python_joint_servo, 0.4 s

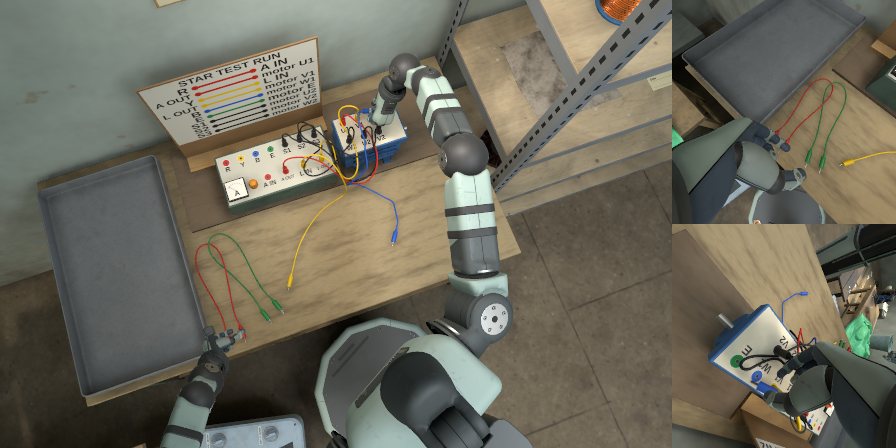R joints 118 39 -8 52 -24 -65 -161, 558 -486 1017, 57 -7 -82, -59 65 -47, 12, tips 12 22 104, 13 57 105, 5 37 63, -8 34 55. L joints 136 41 25 128 25 1 44, 428 152 1011, -7 -75 -65, -57 -51 65, 17, tips 13 -19 104, 13 -60 105, 5 -37 62, -8 -34 56. Torso joints 814. Base. Camera 220 25 2268, 16 -17 -97, -74 -68 0
right.servo_j([2.054, 0.677, -0.147, 0.907, -0.425, -1.137, -2.809])
right.gripper.move(0.012)
right.move_thumb(0.012, 0.022, 0.104)
right.move_index(0.013, 0.057, 0.105)
right.move_middle(0.005, 0.037, 0.063)
right.move_ring(-0.008, 0.034, 0.055)
left.servo_j([2.381, 0.714, 0.434, 2.231, 0.438, 0.018, 0.773])
left.gripper.move(0.017)
left.move_thumb(0.013, -0.019, 0.104)
left.move_index(0.013, -0.060, 0.105)
left.move_middle(0.005, -0.037, 0.062)
left.move_ring(-0.008, -0.034, 0.056)
torso.move(0.814)
base.move(0.000, 0.000, 0.000)

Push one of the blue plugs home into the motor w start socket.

right.servo_j([1.988, 0.673, -0.100, 0.868, -0.419, -1.116, -2.799])
right.gripper.move(0.015)
right.move_index(0.012, 0.062, 0.105)
right.move_middle(0.005, 0.037, 0.062)
left.servo_j([2.383, 0.715, 0.434, 2.234, 0.439, 0.019, 0.774])
left.move_index(0.013, -0.061, 0.105)
left.move_ring(-0.008, -0.034, 0.055)
